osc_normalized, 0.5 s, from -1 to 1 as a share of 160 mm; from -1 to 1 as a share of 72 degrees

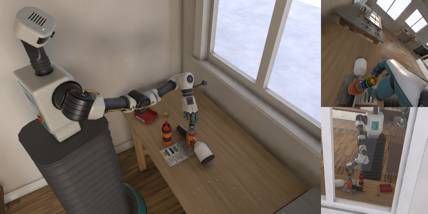R 552 -291 241, 0 0 -100, -56 -83 0, 36, tips 15 21 124, 24 72 125, 6 72 126, -10 41 66, -21 39 60. Base. Camera -225 -913 1213, 49 56 -66, 72 -69 -5

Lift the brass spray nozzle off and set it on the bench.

[0.000, 0.000, 0.000, -0.004, -0.004, 0.022, 0.76, 0.001, 0.076, 0.000, -0.001, -0.078, 0.000, 0.000, -0.082, -0.006, 0.000, 0.000, 0.000, 0.000, 0.000, 0.000, 0.000, 0.000, 0.000]
